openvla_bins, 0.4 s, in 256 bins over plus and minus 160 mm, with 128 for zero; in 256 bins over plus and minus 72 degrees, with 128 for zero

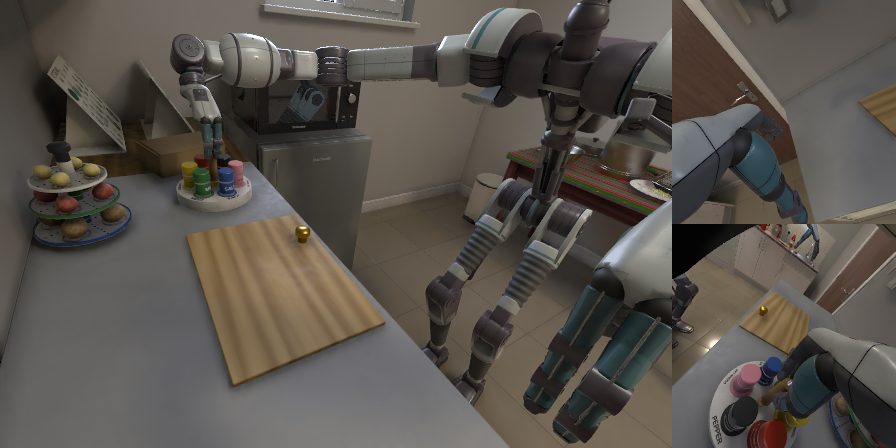R -349 -208 927, -10 84 53, 45 52 -73, 19, tips 21 36 153, 30 76 154, 6 74 155. L 222 118 292, -10 84 53, 78 -26 56, 119, tips 22 14 152, 30 -130 154, 6 -130 154. Base. Camera 1311, 10 -84 -53

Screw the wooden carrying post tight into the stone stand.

128 129 127 122 178 159 0 129 143 124 128 121 125 128 125 126 128 128 128 128 128 128 255 128 128 128 128 128 128 128 128 128 128 128 128
